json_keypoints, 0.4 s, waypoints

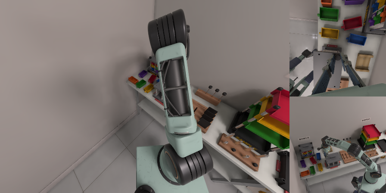R 590 -46 134, 0 1 -100, 90 -44 0, 22. Base. Camera -5 131 646, 63 -3 -78, -6 -100 0
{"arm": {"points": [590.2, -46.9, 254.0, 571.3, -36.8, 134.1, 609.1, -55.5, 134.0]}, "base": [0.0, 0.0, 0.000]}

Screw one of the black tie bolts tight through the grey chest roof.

{"arm": {"points": [591.2, -45.4, 254.0, 589.6, -35.2, 134.0, 592.8, -54.9, 134.0]}, "base": [0.2, 0.0, 0.000]}
